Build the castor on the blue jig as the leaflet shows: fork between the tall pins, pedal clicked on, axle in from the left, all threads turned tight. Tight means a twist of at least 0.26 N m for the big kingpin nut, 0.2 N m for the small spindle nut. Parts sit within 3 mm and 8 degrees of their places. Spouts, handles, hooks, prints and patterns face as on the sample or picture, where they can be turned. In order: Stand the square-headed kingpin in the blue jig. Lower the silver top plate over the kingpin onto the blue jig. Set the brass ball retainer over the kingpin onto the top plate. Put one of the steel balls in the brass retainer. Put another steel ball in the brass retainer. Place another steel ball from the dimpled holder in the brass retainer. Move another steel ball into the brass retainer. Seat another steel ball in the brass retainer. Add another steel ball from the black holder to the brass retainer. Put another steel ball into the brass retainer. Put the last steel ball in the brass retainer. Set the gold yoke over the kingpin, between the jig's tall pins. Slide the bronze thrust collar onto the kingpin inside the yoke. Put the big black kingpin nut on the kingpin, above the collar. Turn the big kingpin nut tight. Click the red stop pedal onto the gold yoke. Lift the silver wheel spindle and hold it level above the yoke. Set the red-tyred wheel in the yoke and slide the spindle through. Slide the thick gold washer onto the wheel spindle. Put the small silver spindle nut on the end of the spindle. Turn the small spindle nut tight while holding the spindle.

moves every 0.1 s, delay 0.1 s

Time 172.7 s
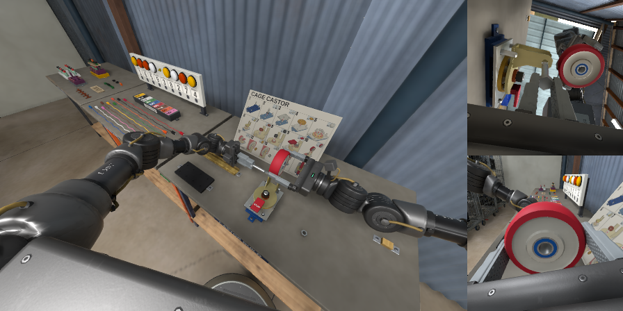C546 R538602341421501561559474576098e643581266 L521621354579500439500400500018e428585339

hold
R500500499
hold
hold
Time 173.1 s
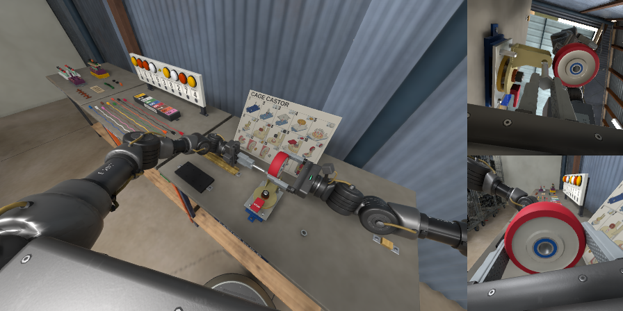C546 R538604341421501561559474576098e643583266 L521621354579500439500400500018e428585339

R500505499501501501500
R500511499501502501500
R500519499
R500524499500502500500
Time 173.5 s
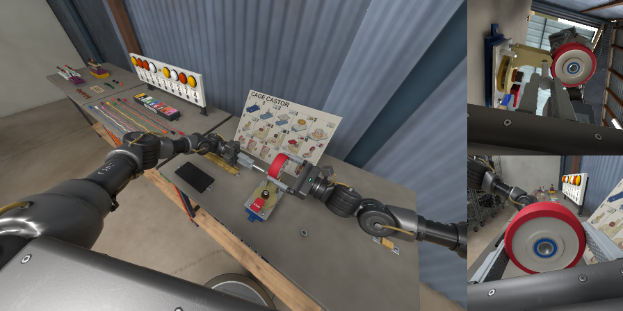C546 R538606341422500562560474575098e642585265 L521621354579500439500400500018e428585339

R500528499500501500500
R500528500
R500523500
R500516499
